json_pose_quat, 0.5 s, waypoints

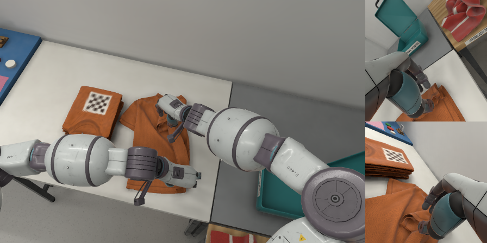R 802 -219 76, 14 9 -99, 84 51 17, 28, tips 21 34 153, 30 82 155, 6 82 154. L 563 -267 62, 22 -2 -97, 8 100 -1, 27, tips 21 -34 153, 30 -81 154, 6 -82 154. Base. Camera 295 -201 986, 47 -8 -88, -3 -100 7
{"right": {"position": [0.802, -0.219, 0.076], "rotation": [0.041, 0.487, 0.869, 0.074], "gripper": 0.028, "thumb": [0.021, 0.034, 0.153], "index": [0.030, 0.082, 0.155], "middle": [0.006, 0.082, 0.154]}, "left": {"position": [0.563, -0.267, 0.062], "rotation": [0.113, 0.041, 0.993, -0.007], "gripper": 0.027, "thumb": [0.021, -0.034, 0.153], "index": [0.030, -0.081, 0.154], "middle": [0.006, -0.082, 0.154]}, "base": [0.000, 0.000, 0.000]}

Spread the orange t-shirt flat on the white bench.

{"right": {"position": [0.810, -0.220, 0.072], "rotation": [0.031, 0.387, 0.918, 0.080], "thumb": [0.022, 0.033, 0.153], "index": [0.030, 0.082, 0.154]}, "left": {"position": [0.564, -0.267, 0.061], "rotation": [0.102, 0.037, 0.994, -0.008]}}
